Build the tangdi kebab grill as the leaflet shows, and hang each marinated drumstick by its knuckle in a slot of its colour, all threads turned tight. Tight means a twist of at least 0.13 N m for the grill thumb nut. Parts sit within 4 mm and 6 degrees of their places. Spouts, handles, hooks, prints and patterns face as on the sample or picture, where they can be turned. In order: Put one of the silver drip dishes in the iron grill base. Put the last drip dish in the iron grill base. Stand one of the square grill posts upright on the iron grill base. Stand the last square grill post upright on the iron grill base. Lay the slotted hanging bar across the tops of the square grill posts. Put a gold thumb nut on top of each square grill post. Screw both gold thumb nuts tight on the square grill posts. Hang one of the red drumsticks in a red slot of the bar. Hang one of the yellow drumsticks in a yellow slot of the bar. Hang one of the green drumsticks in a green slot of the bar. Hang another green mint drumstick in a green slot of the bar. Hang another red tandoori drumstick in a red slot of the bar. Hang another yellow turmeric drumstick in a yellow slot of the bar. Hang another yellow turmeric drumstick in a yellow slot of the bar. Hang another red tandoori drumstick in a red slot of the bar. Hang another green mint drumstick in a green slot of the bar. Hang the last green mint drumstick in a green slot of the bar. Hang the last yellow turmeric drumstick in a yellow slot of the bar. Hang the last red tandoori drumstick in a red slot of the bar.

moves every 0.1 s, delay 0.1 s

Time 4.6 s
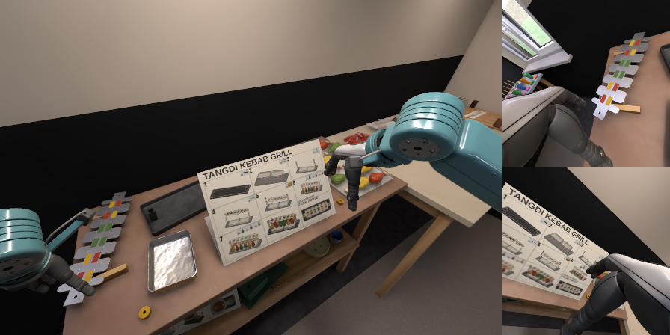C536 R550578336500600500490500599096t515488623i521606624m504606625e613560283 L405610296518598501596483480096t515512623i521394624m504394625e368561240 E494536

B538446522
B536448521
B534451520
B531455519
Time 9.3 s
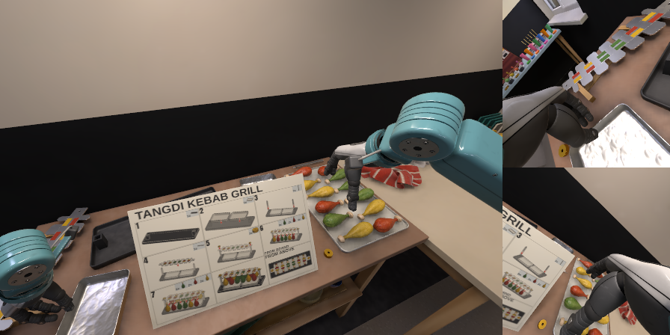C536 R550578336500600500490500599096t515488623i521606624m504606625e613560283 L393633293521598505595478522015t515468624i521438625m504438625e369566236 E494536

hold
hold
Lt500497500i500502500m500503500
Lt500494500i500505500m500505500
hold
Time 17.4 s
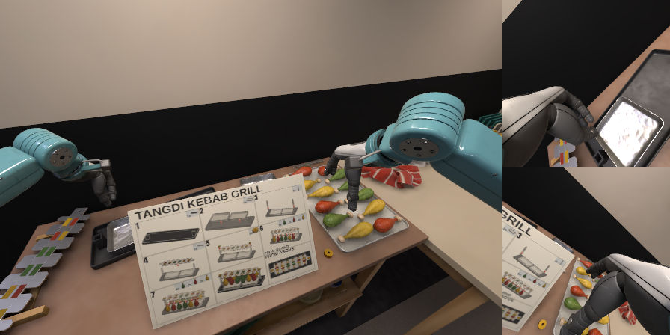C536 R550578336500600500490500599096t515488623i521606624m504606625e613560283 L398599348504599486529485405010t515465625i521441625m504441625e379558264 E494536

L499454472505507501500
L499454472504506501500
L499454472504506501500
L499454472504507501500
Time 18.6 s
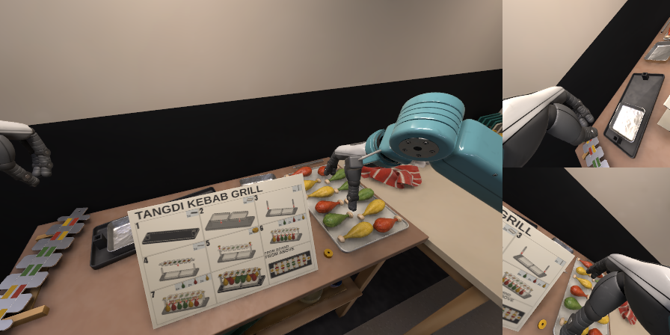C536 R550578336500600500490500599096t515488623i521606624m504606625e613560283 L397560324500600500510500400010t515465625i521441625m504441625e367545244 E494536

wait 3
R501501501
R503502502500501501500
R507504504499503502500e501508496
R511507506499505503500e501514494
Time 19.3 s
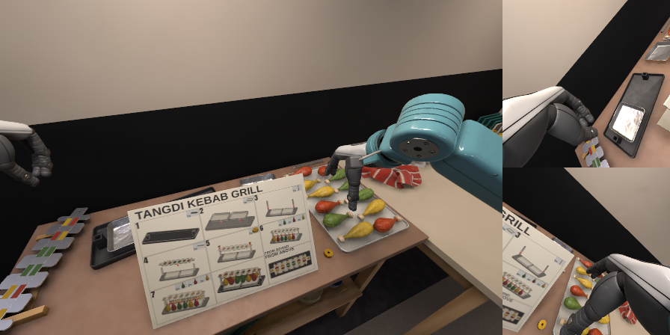C536 R552579337498600500491500600096t515488623i521606624m504606625e614561282 L397560324500600500510500400010t515465625i521441625m504441625e367545244 E494536

R515510508498506504500e502517491
R521513509498508505500e503519488
R527516509498510505500e504521485
R533520508498511504500e505522481
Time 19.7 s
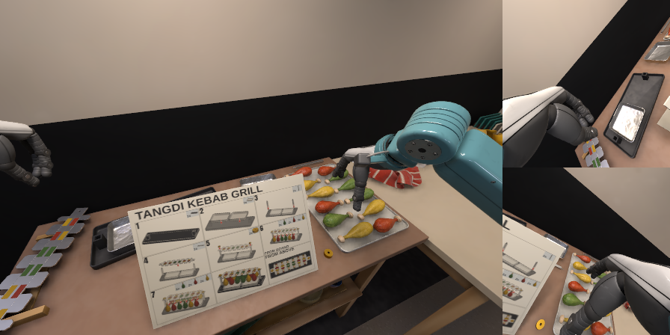C536 R560584340491600497503503600096t515488623i521606624m504606625e615569277 L397560324500600500510500400010t515465625i521441625m504441625e367545244 E494536

R539522506497513504500e505521478
R545525503496514503500e506521475
R550528500496515502500e506520474
R554529496496516501500e506518472
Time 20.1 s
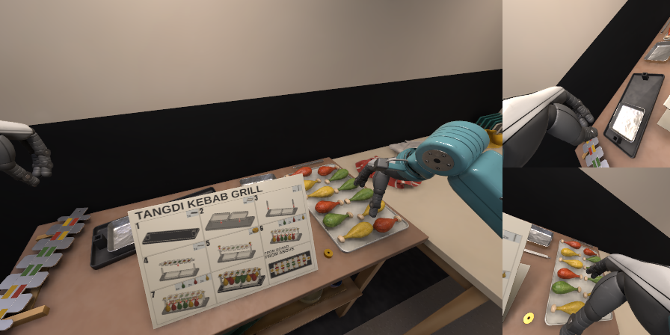C536 R578594342485599495522509597096t515488623i521606624m504606625e617578267 L397560324500600500510500400010t515465625i521441625m504441625e367545244 E494536

R556528492496516500500e506515471
R556527487495515498500e506511471
R555525484495514497500e506508473
R551522482495513497500e505506475
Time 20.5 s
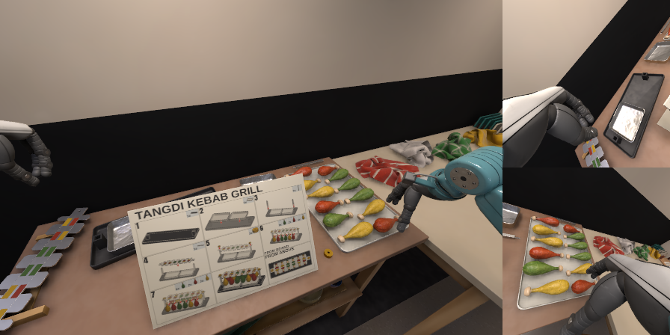C536 R601605337485598492542514589096t515488623i521606624m504606625e620583255 L397560324500600500510500400010t515465625i521441625m504441625e367545244 E494536

R546519481496512497500e505504477
R539515482496510496500e504502481
R531511484497508496500
R522506489498506497500
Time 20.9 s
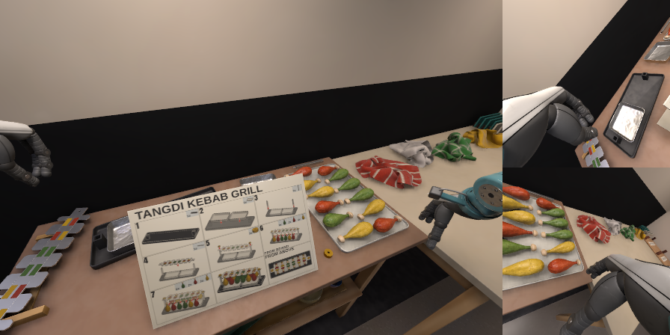C536 R619612329488599488557517581096t515488623i521606624m504606625e622584247 L397560324500600500510500400010t515465625i521441625m504441625e367545244 E494536

R512503493
R505501497
hold
hold
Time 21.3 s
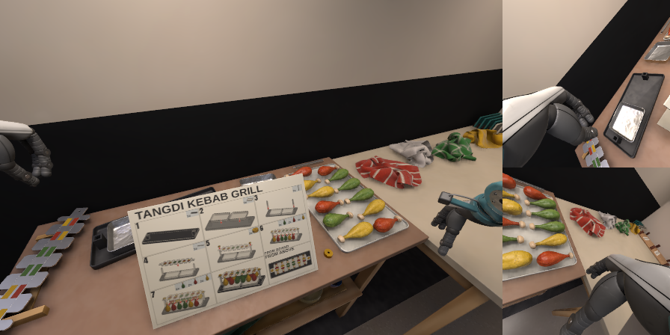C536 R621613328488599488558517580096t515488623i521606624m504606625e622584245 L397560324500600500510500400010t515465625i521441625m504441625e367545244 E494536

hold
B500499504
B499496512
B498492521
B498489529
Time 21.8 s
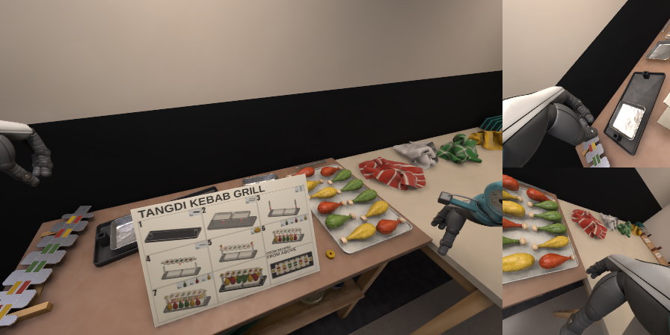C536 R621613328488599488558517580096t515488623i521606624m504606625e622584245 L397560324500600500510500400010t515465625i521441625m504441625e367545244 E494536

B498486537
B498483545
B498481552
B498479558
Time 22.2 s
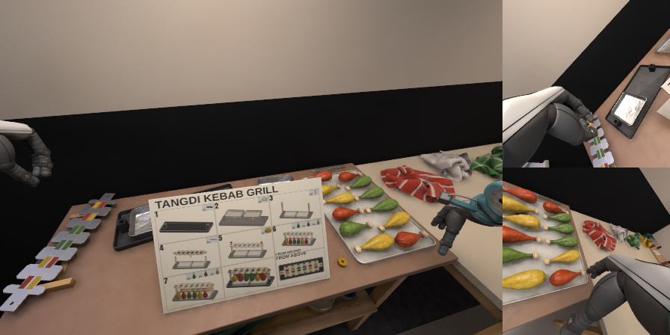C536 R621613328488599488558517580096t515488623i521606624m504606625e622584245 L397560324500600500510500400010t515465625i521441625m504441625e367545244 E494536

B497476564
B497474569
B497473573
B497472577
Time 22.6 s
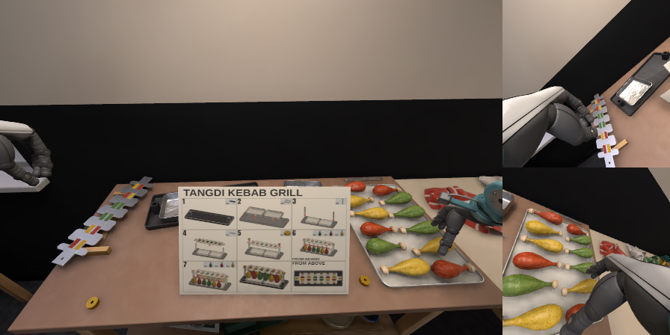C536 R621613328488599488558517580096t515488623i521606624m504606625e622584245 L397560324500600500510500400010t515465625i521441625m504441625e367545244 E494536

B497470580
B497469581
B497469582
B497470582
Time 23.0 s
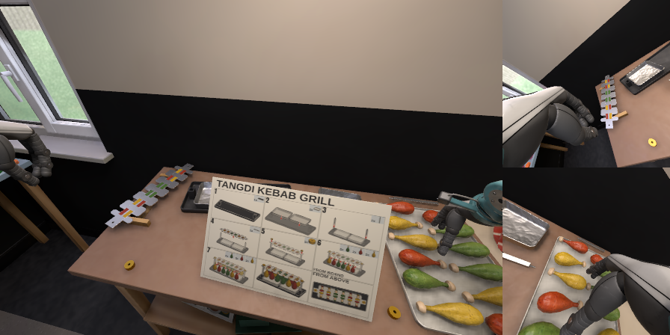C536 R621613328488599488558517580096t515488623i521606624m504606625e622584245 L397560324500600500510500400010t515465625i521441625m504441625e367545244 E494536

B498471581
B498471578
B497472575
B497473572
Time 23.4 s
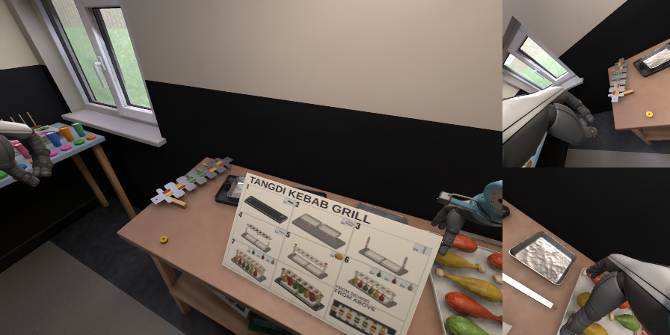C536 R621613328488599488558517580096t515488623i521606624m504606625e622584245 L397560324500600500510500400010t515465625i521441625m504441625e367545243 E494536

R500500500 B497475568
B497477562
B497479556
B498482549
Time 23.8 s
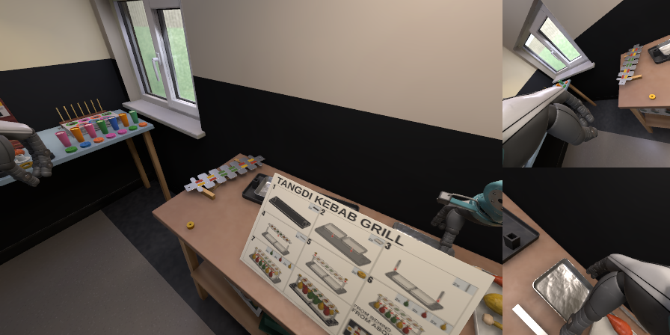C536 R621613328488599488558517580096t515488623i521606624m504606625e622584245 L397560324500600500510500400010t515465625i521441625m504441625e367545243 E494536

B498485542
B498487535
B499490527
B499493518
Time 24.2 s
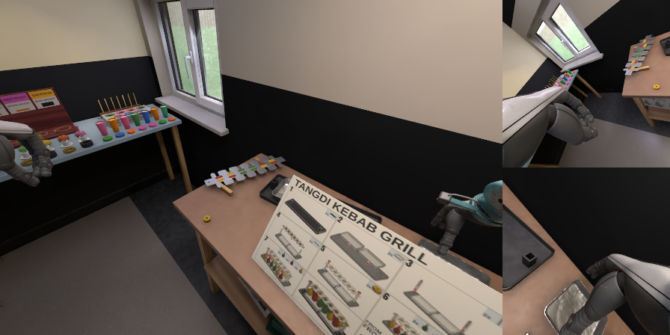C536 R621613328488599488558517580096t515488623i521606624m504606625e622584245 L397560324500600500510500400010t515465625i521441625m504441625e367545244 E494536

B499497509
hold
hold
hold
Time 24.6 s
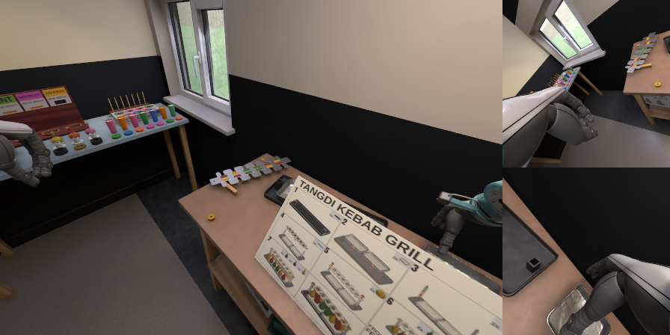C536 R621613328488599488558517580096t515488623i521606624m504606625e622584245 L397560324500600500510500400010t515465625i521441625m504441625e367545244 E494536

hold
hold
hold
R509504498499503500500t500505501i500495501m500494500
R519509497499506501500t500511501i500489501m500489500
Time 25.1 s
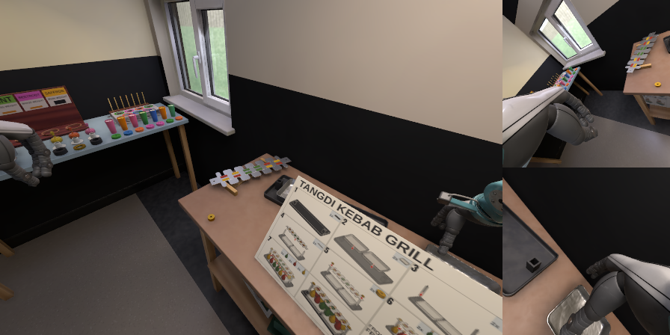C536 R622613328488599488558517580096t515488623i521606624m504606625e622584245 L397560324500600500510500400010t515465625i521441625m504441625e367545244 E494536

R530514495498508501500t500511501i500488501m500488500
R537517493498510501500t500513500i500488500m500488500
R540518492497512501500t500512500i500489500m500488500
R538518493497512501500t500512500i500489500m500488500
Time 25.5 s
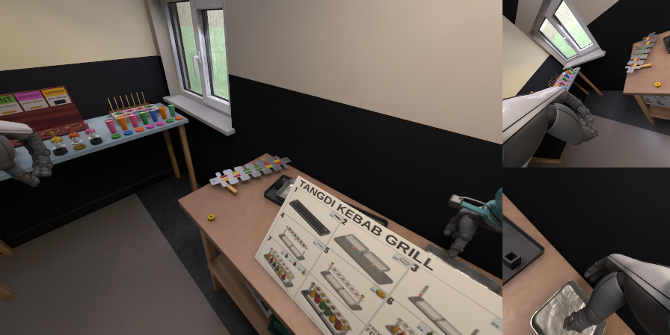C536 R635619325485598487568520571074t515502624i521590626m504592625e622584243 L397560324500600500510500400010t515465625i521441625m504441625e367545244 E494536

R531514495498509500500t500513500i500489500m500488500
R522510496499506499500t500512500i500489500m500488500
R511505497t500510500i500488500m500488500
R504502499500501500500t500509500i500488500m500488500
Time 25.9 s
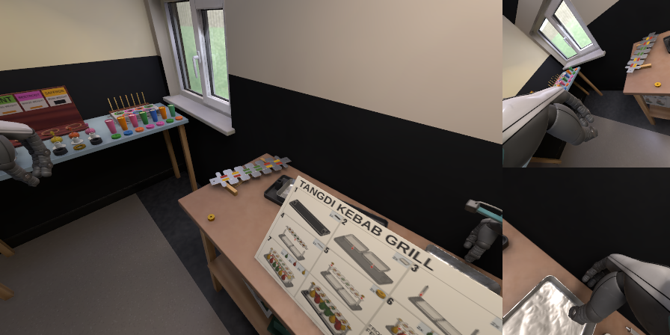C536 R646624323483597486576522562045t515517624i521577626m504577625e622584244 L397560324500600500510500400010t515465625i521441625m504441625e367545244 E494536

Rt500509500i500487500m500488500
Rt500510500i500494500m500495500
Rt500509500i500494500m500494500
Rt500504500
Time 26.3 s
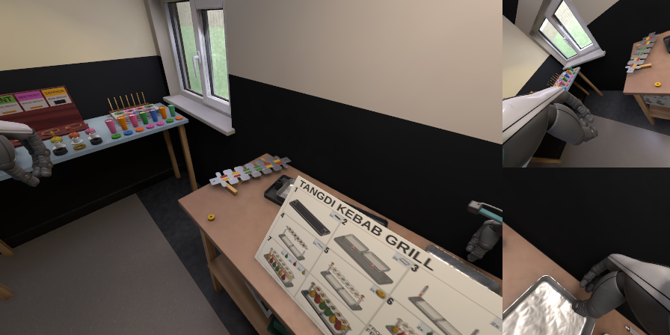C536 R646625323482597486576523561022t515528625i521564626m504565625e622584244 L397560324500600500510500400010t515465625i521441625m504441625e367545244 E494536

Rt500502499i500496499m500498499
Rt501512496i500491497m500495498
Rt500501500i500501500m500499500
Ri500503501m500500501
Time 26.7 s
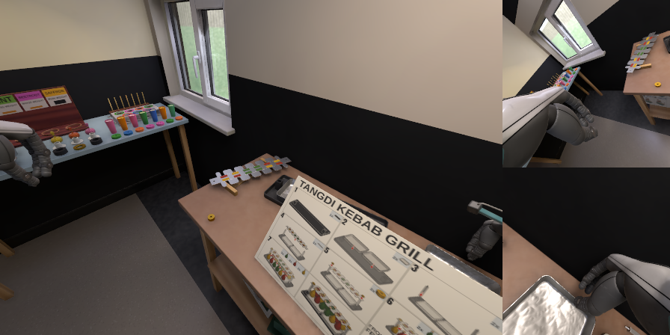C536 R646625323482597486576523561008t516536623i521557624m504560624e622584244 L397560324500600500510500400010t515465625i521441625m504441625e367545244 E494536

Rm500502501
hold
hold
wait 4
R500507500
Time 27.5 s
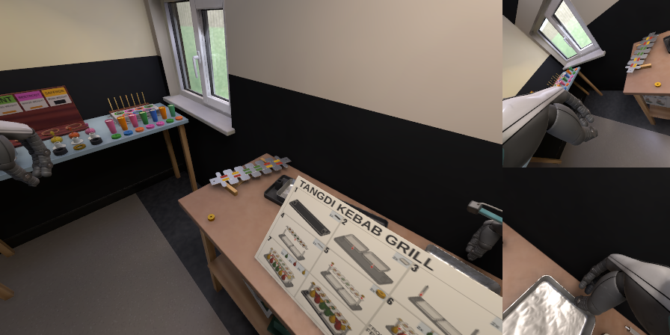C536 R646625323482597486576523561015t515532624i521562626m504562625e622584244 L397560324500600500510500400010t515465625i521441625m504441625e367545244 E494536

R500514500
R499519499
R499520499
R500518500500500499500
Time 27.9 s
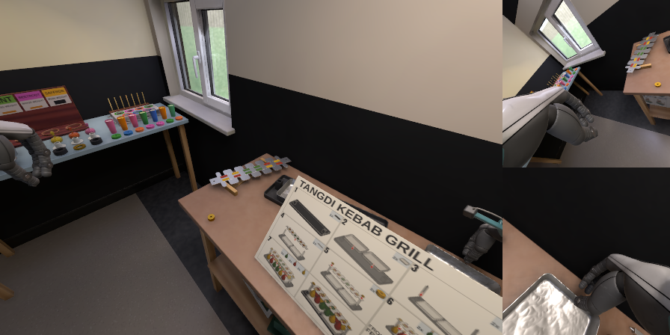C536 R646631323482597486576523561015t515532624i521562626m504562625e621586243 L397560324500600500510500400010t515465625i521441625m504441625e367545244 E494536

R500515500
R500509500
hold
hold
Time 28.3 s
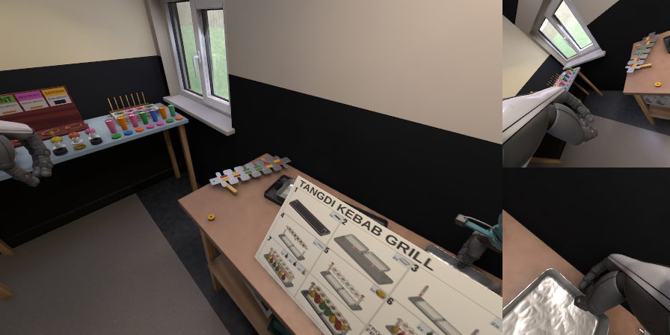C536 R646636323483598486576522561015t515532624i521562626m504562625e620588243 L397560324500600500510500400010t515465625i521441625m504441625e367545244 E494536

Rt500503500i500496500m500497500
Rt500505500i500494500m500495500
Rt500505500i500494500m500495500
Rt500505500i500494500m500495500
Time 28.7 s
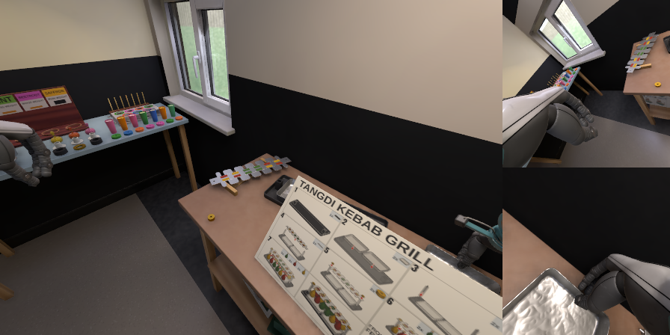C536 R646636323483598486576522561007t515536624i521557626m504558625e620588243 L397560324500600500510500400010t515465625i521441625m504441625e367545244 E494536

Rt500505500i500494500m500495500
Ri500494500m500495500
R500498500t500502500i500497499m500498500
R500487500t500504498i500495498m500499499
